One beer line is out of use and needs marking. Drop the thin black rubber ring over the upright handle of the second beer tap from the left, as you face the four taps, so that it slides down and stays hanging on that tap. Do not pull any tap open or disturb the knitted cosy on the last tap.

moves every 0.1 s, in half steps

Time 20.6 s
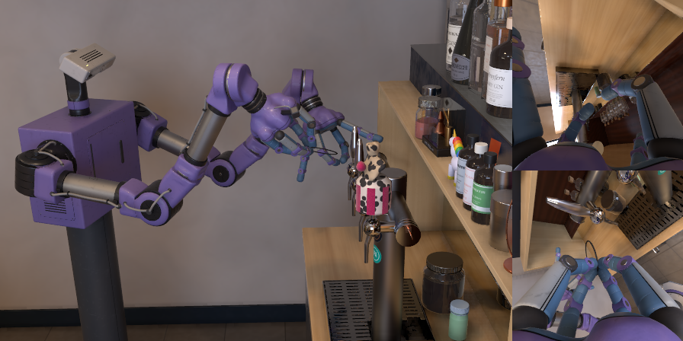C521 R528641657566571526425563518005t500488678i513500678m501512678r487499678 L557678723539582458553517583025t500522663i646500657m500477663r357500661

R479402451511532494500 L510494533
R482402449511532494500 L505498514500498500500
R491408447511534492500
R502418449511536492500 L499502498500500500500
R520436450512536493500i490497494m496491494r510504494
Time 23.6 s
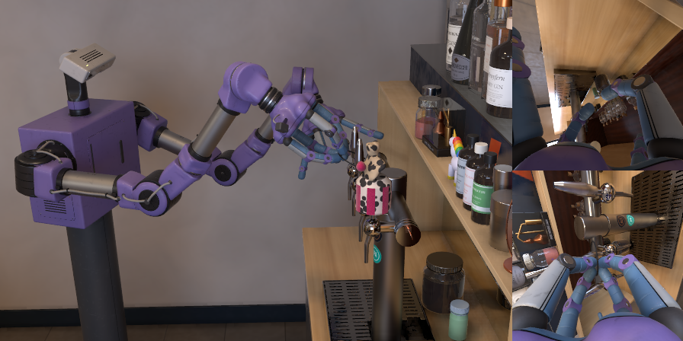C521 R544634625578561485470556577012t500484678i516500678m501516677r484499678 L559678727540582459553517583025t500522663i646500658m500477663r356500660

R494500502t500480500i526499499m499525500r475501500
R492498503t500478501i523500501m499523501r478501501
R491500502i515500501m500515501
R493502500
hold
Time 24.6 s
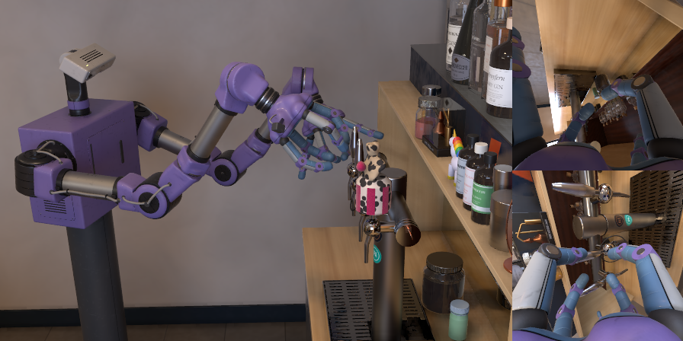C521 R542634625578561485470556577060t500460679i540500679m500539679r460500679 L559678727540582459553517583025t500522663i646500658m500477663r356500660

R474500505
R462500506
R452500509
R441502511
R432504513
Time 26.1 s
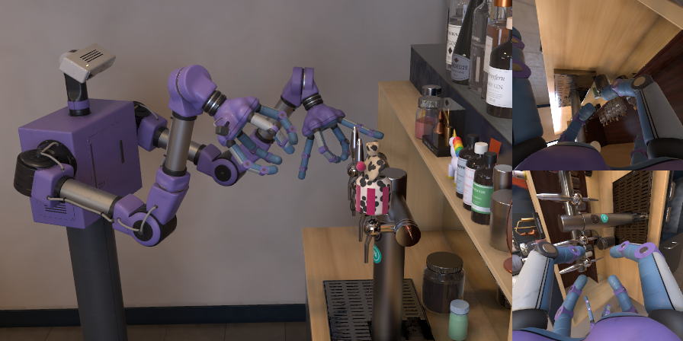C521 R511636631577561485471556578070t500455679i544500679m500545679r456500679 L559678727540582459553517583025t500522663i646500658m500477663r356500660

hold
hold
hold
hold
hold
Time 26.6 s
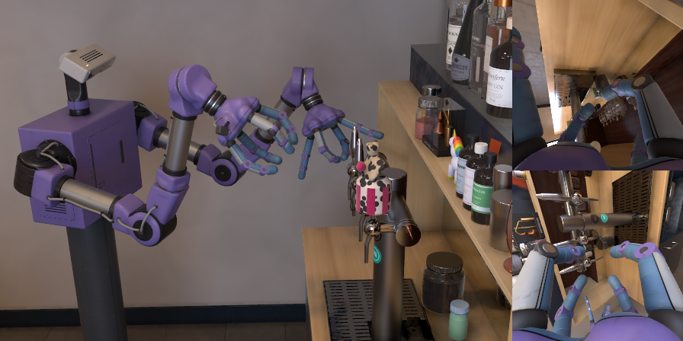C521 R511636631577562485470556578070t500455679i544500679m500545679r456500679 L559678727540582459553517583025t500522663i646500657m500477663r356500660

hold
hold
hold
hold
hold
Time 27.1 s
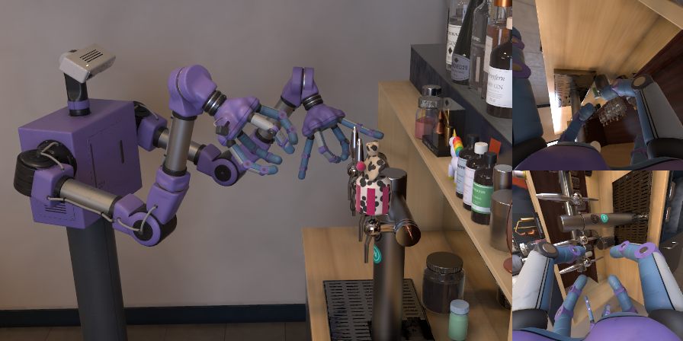C521 R511636631577562485470556578070t500455679i544500679m500545679r456500679 L559678727540582459553517583025t500522663i646500658m500477663r356500660

hold
hold
hold
hold
hold
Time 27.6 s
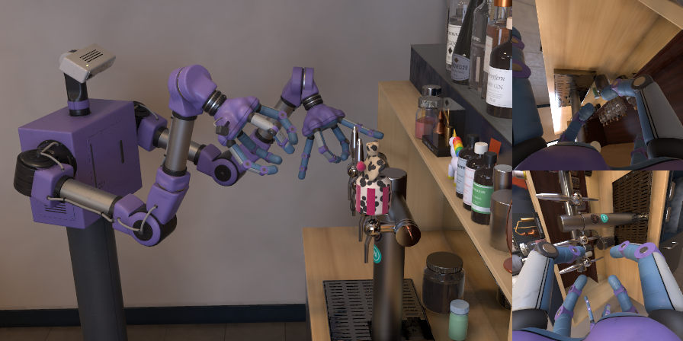C521 R511636631577562485470556578070t500455679i544500679m500545679r456500679 L559678727540582459553517583025t500522663i646500658m500477663r356500660

done
